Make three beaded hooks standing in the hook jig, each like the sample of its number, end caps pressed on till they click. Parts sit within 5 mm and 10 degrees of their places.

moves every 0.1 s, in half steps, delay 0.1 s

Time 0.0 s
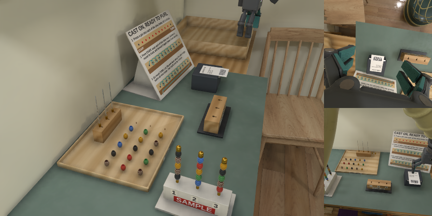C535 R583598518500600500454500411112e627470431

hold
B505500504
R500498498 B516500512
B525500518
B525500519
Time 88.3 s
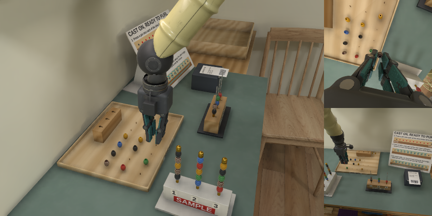C535 R498629407499600500595501468015e578481400

R574428584e584448547
R577438589502502498500e582456547
R578448593e583464549
R581462597e579472550
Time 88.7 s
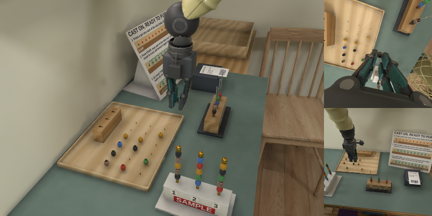C535 R515613426499600500595501468015e598469411

R585474598e575478551
R586484600e569484552
R586492602e565492551
R583498596
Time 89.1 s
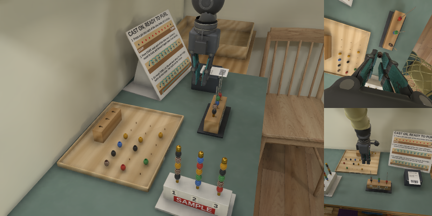C535 R533607447499600500595501468015e615464423

R575498590
R561504572
R547510553
R528516533
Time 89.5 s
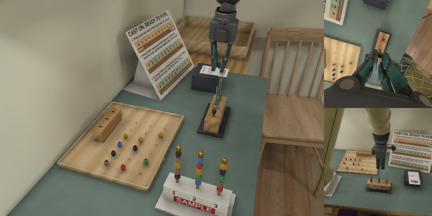C535 R549606466499600499595501468015e628464434

R511518514
R503512503
R500504500
hold
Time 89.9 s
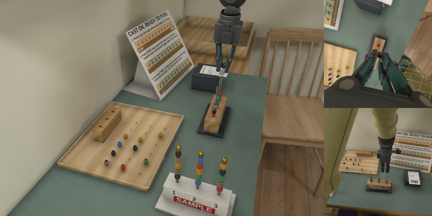C535 R553610471500600500595500468015e629465437

hold
hold
R498502500
R496506501
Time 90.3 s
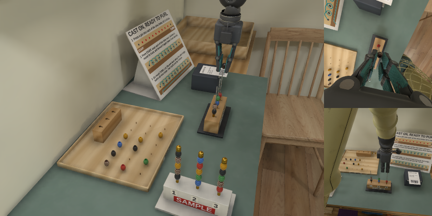C535 R553610471500600500595500468015e629465437

R498508498
R500508498
R500508498
R500508500
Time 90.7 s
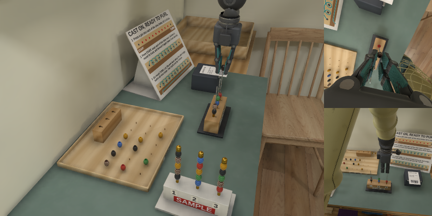C535 R552612471500600500595500468015e628466437

R500508500
R500506500
hold
hold
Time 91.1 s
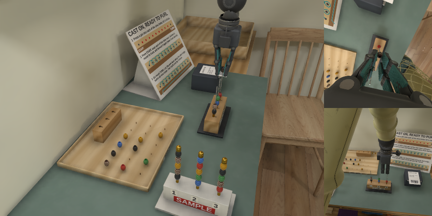C535 R552613471500600500595500468015e627466438

R500518498
R500538498
R500554500
R500562500
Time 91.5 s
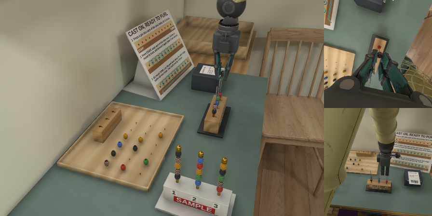C535 R552619471500600500595500468015e624468439

R502562500
R500554500e461524511
R500538498
R500522498500500500511
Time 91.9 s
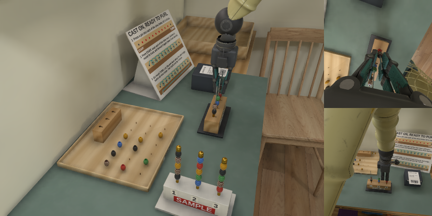C535 R552632471500600500595500468015e616474443

R502510498
hold
hold
hold
hold
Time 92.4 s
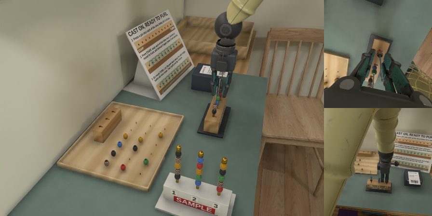C535 R552634471500600500595500468026e613476444

R500478500
R500452500
R502422498
R500398498
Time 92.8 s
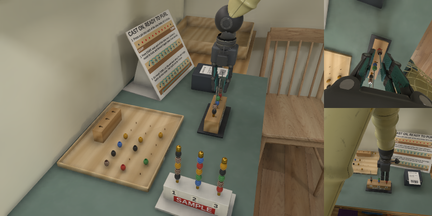C535 R552627471500600500595500468026e617473443

R493386495
R485388489
R470410478
R458440468e496484462
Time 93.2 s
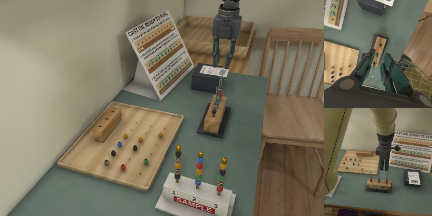C535 R550603469500600500595500468026e630464435

R437480457
R422514446
R415544441
R415564439
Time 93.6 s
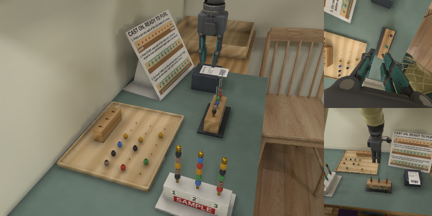C535 R536601459501600500595500468026e623463428

R417576441
R419582442
R421586442
R422586444
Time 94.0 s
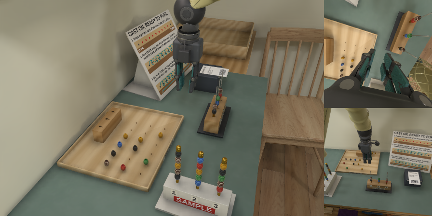C535 R518617446501600500595499468026e601472425

R427582447e410556473
R431576450
R446566461
R461554472
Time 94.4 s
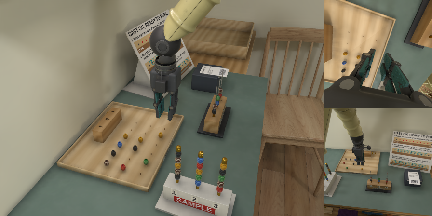C535 R502635435501600500595499468026e581485419

R478540484
R492526494
R500512498
hold
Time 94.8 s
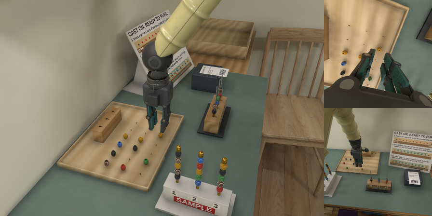C535 R498643432501600500595499468026e574492418

hold
R500500500
R500504500
R500518500
R500532500
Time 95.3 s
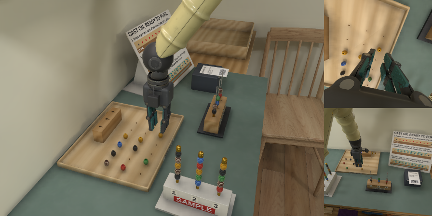C535 R498643432500600500595500468026e573492418

R498544500
R498548500
R500538500
R500524500
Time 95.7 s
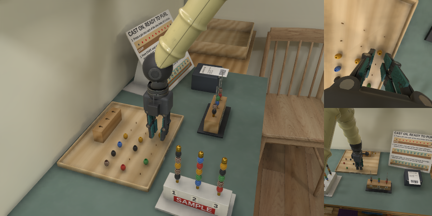C535 R498652432501600500595499468026e569498419

hold
hold
hold
hold
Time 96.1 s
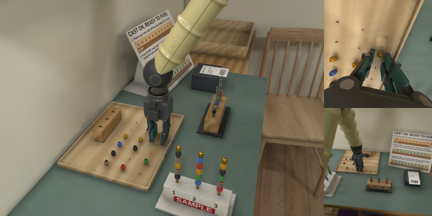C535 R498655432500600500595500468026e568500419

R500500498500500500485
hold
hold
hold
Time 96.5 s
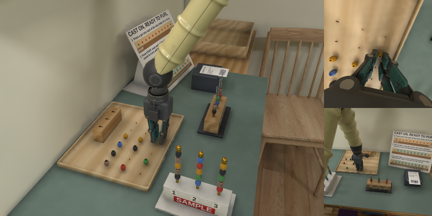C535 R498655432500600500595500468015e567500419

R500496500500500500494
R500480500
R504458501
R513432503
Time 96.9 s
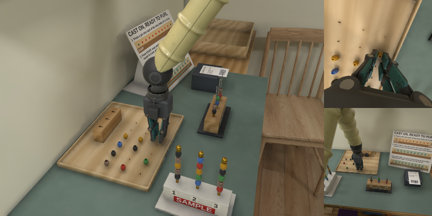C535 R498652432500600500595500468015e568499419

R526414506
R552408513e569426495
R574410520500500500500
R590418525
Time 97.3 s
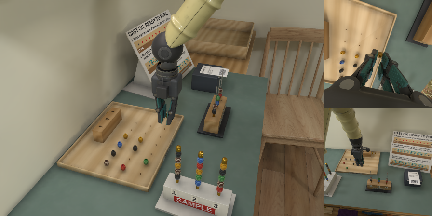C535 R506634434499600500595501468015e580486418

R596426526
R596432528
R594436526
R587442522
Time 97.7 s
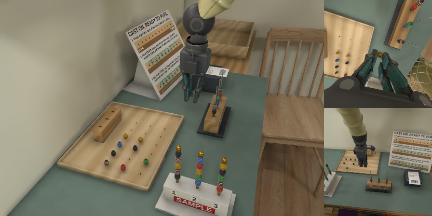C535 R527618440499600500595501468015e601470420

R574452518
R555468516
R540482512
R524500507
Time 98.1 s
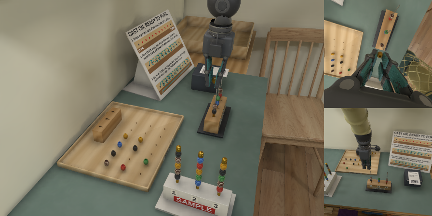C535 R542608444499600500595501468015e619462422

R511512504
hold
hold
R500500498
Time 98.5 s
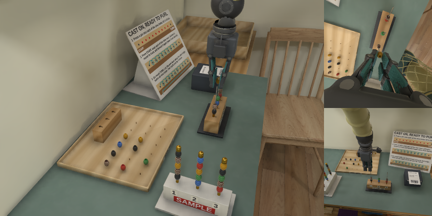C535 R544610445500600500595500468015e620461422

hold
hold
hold
hold
